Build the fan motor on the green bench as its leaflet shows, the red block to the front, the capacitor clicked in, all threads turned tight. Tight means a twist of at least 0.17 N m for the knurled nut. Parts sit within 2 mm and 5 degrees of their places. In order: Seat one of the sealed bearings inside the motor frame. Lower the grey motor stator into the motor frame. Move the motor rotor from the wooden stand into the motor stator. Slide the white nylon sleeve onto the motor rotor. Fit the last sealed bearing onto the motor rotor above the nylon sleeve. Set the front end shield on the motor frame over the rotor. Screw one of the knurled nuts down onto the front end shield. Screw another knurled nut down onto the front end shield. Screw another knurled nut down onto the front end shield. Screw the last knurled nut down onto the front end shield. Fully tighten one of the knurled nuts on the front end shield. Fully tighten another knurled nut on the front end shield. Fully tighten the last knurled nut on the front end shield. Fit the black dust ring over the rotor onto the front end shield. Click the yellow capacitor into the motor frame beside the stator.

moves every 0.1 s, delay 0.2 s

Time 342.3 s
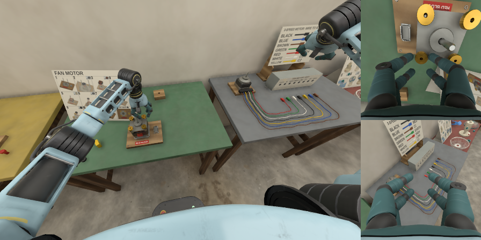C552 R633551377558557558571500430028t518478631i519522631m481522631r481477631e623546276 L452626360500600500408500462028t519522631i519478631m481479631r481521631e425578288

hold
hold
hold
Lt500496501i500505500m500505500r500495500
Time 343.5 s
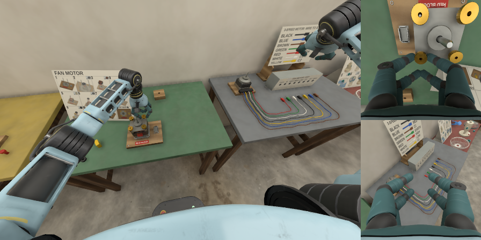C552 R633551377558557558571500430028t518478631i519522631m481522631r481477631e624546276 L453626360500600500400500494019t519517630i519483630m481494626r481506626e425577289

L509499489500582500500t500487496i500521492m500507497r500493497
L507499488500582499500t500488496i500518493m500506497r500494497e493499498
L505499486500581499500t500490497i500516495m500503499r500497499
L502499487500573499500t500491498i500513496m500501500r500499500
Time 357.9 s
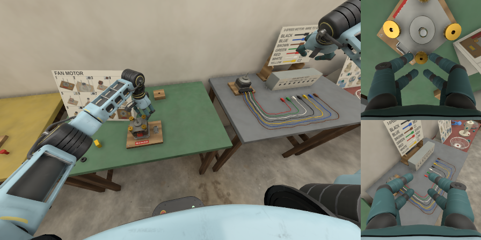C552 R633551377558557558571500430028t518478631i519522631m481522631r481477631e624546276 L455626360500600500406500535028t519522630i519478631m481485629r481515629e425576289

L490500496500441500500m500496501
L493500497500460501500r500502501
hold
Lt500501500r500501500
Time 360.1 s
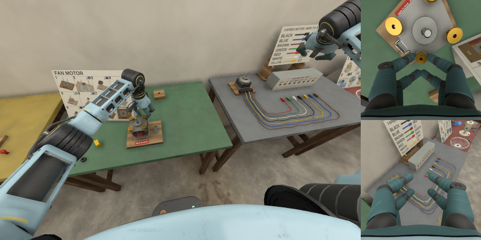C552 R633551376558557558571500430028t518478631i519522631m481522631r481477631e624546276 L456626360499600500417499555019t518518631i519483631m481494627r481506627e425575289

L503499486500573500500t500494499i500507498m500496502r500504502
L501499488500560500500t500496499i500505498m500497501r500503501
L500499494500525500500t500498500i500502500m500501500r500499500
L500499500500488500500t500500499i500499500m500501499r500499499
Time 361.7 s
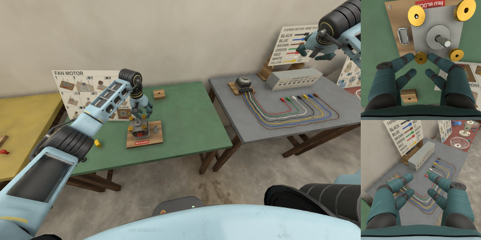C552 R633551377558557558571500430028t518478631i519522631m481522631r481477631e623546276 L452626360500600500404500474023t518519631i519481631m481483630r481517630e425578288

L506499501500545500500t500477489i500536479m500535480r500466480
L509499500500565500500t500480491i500533482m500523486r500477486
L511498498501576500500t500482493i500530485m500517491r500483491
L512498496501580500500t500484494i500527487m500514493r500486493
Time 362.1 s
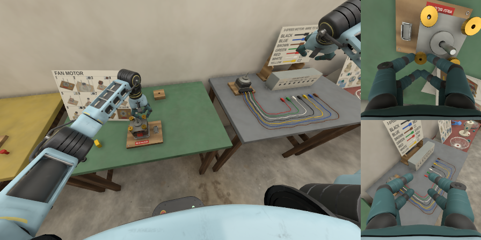C552 R633551377558557558571500430028t518478631i519522631m481522631r481477631e623546276 L452626360500600500404500473018t518517629i519482630m481495626r481506626e425578289

L511499493500581500500t500485495i500525489m500512495r500488495
L510499491500582500500t500487495i500522490m500510495r500490495
L508499489500582500500t500488496i500519492m500507496r500492496e495498499
L506499487500581500500t500490497i500516494m500505498r500495498e492499498
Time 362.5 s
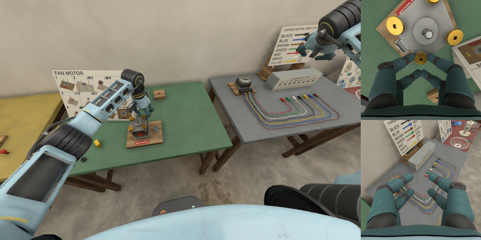C552 R633551377558557558571500430028t518478631i519522631m481522631r481477631e624546276 L456626360500600500415500552018t519517630i519483630m481495627r481506627e424575289

L504499486500576500500t500491498i500513496m500503499r500497499e491500497
L502499488500563500500t500494498i500509497m500502499r500498499
L501499493499528500500t500497499i500503499m500501499r500499499
L500499499499490499500t500500499i500499500m500499500r500501500
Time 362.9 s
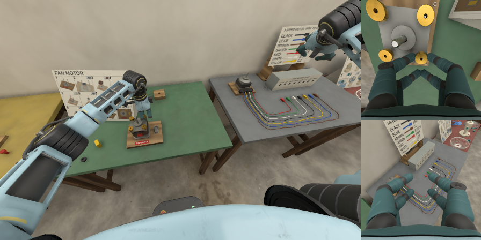C552 R633551377558557558571500430028t518478631i519522631m481522631r481477631e624546276 L458626356500600501494499600020t519519631i519483631m481494628r481506627e421575288

L500499505499456499500t500502500i500497500m500497500r500503500
L498499508500435500500t500502500i500497500
L495500510500424500500
L492500509500420500500t500501500
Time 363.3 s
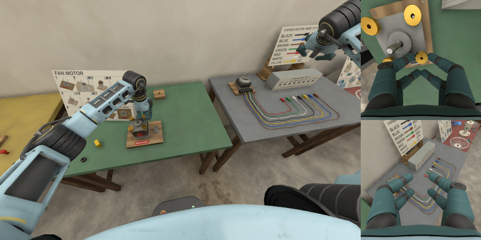C552 R633551377558557558571500430028t518478631i519522631m481522631r481477631e624546276 L458626356500600500486500599024t519521631i519481631m481492628r481508627e422575289

L489500508500418500500
L488500505500418500500m500494501r500506501
L487499503500418500500t500499500i500499500m500491502r500509502
L487499500500419500500t499496500i500503500m500493503r500507503e503509497
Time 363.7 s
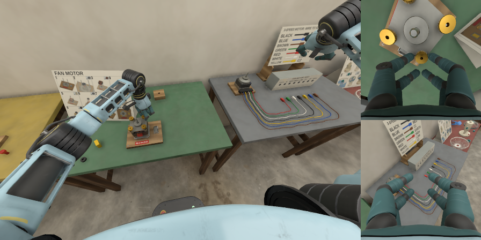C552 R633551377558557558571500430028t518478631i519522631m481522631r481477631e623546276 L456626360500600500416500555027t519522631i519479631m481491628r481510627e425575290

L487500497500424501500r500504503
L489500496500437501500t500501500i500501500m500497502r500504502
L495500498500472501500t500493498i500513496m500511497r500489497
L500500500500510500500t500483492i500527487m500526487r500474487
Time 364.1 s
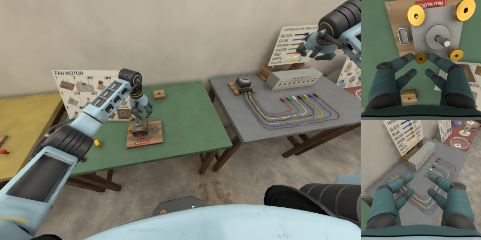C552 R633551377558557558571500430028t518478631i519522631m481522631r481477631e623546276 L453626360500600500402500482023t518519631i519480631m481483630r481517630e425577289

L506499501500544500500t500476488i500537478m500535478r500465479
L509499500501565500500t500480491i500533482m500523486r500477486
L511499498501576500500t500482493i500530485m500517491r500483491
L512498496500581500500t500484494i500527487m500514493r500486493
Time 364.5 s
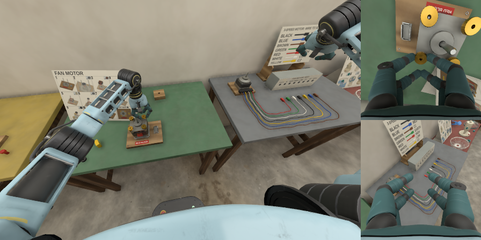C552 R633551377558557558571500430028t518478631i519522631m481522631r481477631e623546276 L453626360500600499402500481018t519517629i519483630m481495626r481505626e425577289

L511498493500582500500t500485495i500525489m500513494r500487494
L510499491500582500500t500486495i500522490m500511495r500490495
L508499489500582499500t500488496i500519492m500508496r500492496
L506499487500581499500t500490497i500516494m500505498r500495498
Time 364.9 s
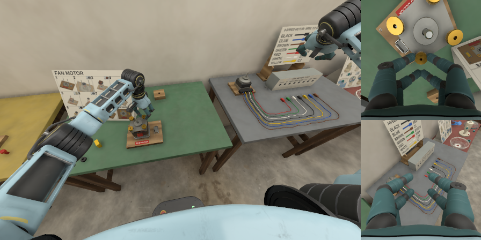C552 R633551377558557558571500430028t518478631i519522631m481522631r481477631e624546276 L456626360499600500415499552018t519517630i519483630m481495627r481506627e425575289

L503499487499576500500t499491497i500514495m500503498r500497499e492499497
L502499488499563500500t499494498i500510497m500502499r500498499
L501499493499528500500t500497499i500503499m500501499r500499499
L501499499500490500500t500501500i500499500m500499500r500501500
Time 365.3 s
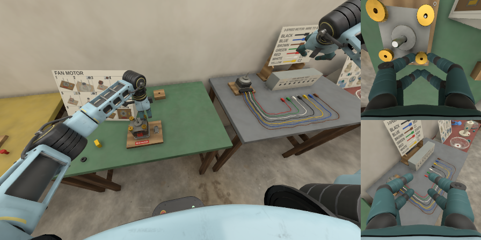C552 R633551377558557558571500430028t518478631i519522631m481522631r481477631e624546276 L458626357500600500485500599019t519518630i519483630m481494627r481507627e421574289

L500499505500456500500t500503500i500497500m500497500r500503500
L499499508500435500500i500497500r500503500
L495500509500424500500
L492500509500420500500i500499500
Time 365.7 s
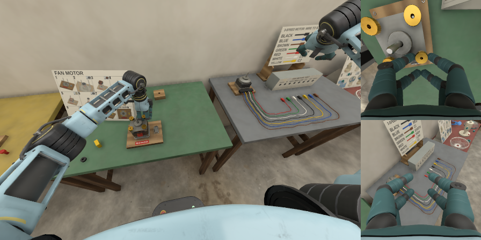C552 R633551376558557558571500430028t518478631i519522631m481522631r481477631e624546276 L458626356500600500495500600023t519520631i519481631m481493627r481508627e421574289

L489500508500418500500
L488500506500418500500
L487499503501418500500t500499500i500499500m500492502r500507502
L487499500501420500500m500490503r500509503e503509497
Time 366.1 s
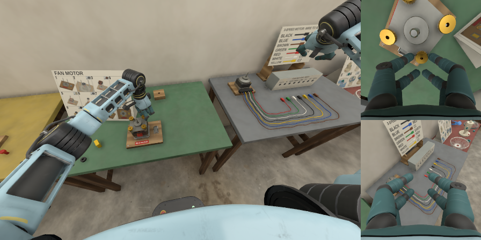C552 R633551377558557558571500430028t518478631i519522631m481522631r481477631e623546276 L456626360500600499416500555026t519522630i519479631m481491627r481510627e425575290

L488500498500428500500t500500501m500489503r500510503
L490500496500441500500i500499500r500507502
L493500497500460500500m500495501
Lr500503501
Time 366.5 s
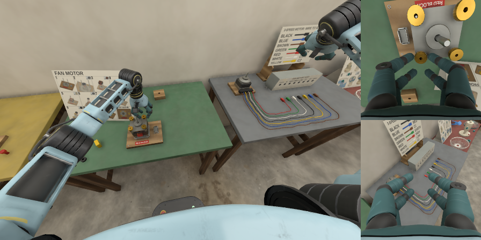C552 R633551377558557558571500430028t518478631i519522631m481522631r481477631e623546276 L453626360500600500401500484027t519521631i519479631m481483630r481517630e425577289

hold
hold
Lt500501499
L499499497
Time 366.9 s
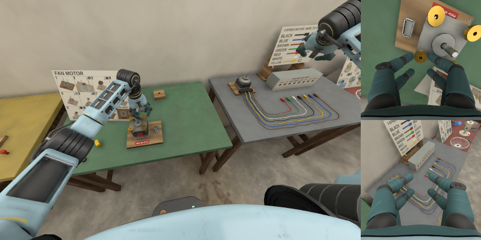C552 R633551376558557558571500430028t518478631i519522631m481522631r481477631e624546276 L451626360500600500413500451027t518521631i519478631m481479631r481522631e425579288

Lt500503500
hold
Lt500498501i500505500m500504500r500495500
L499499498500501500500t500497501
L499499498500504500500i500504500
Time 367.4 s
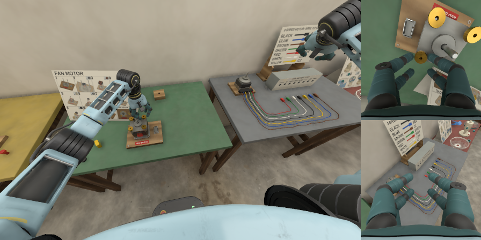C552 R633551376558557558571500430028t518478631i519522631m481522631r481477631e623546276 L451626360500600500413500451026t518520630i519479631m481479631r481521631e425579288

L501500499500516500500t500494498i500510497m500509497r500490497
L504500500500532500500t500488495i500521492m500518493r500481492
L507500501500551500500t500488494i500522490m500519492r500481491
L510499500500566500500t500489496i500520492m500513495r500487494
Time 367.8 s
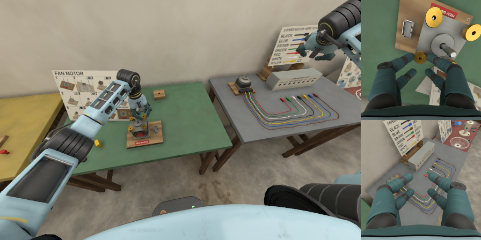C552 R633551377558557558571500430028t518478631i519522631m481522631r481477631e623546276 L452626360500600500409500458021t518517631i519481631m481485630r481514630e425579288

L511499497500576500500t500490497i500518494m500504499r500496499
L511499495500580500500i500517494
L511499492500582500500
L509499490500582500500t500491498i500513496m500501500r500499500
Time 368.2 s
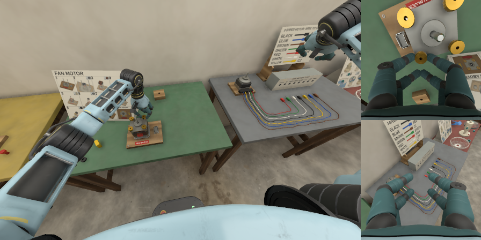C552 R633551377558557558571500430028t518478631i519522631m481522631r481477631e624546276 L455626360500600500407500536019t518518631i519482631m481493627r481506627e425576289

L507499488500582499500t500493498i500509497m500498501r500502501
L505499486500581499500t500495499i500507498m500496502r500504502
L502499486500573499500t500496499i500505499m500495502r500505502e490500497
L501499488500559500500t500497499i500503499
